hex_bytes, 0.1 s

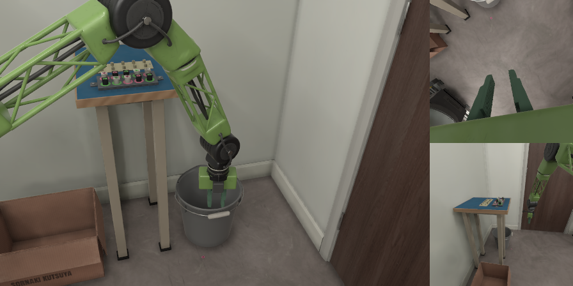R 37 906 930, -1 100 0, 100 1 5, 30. Camera 1401, 2 58 81, 100 -4 0

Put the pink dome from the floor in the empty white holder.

800800860800800800B66
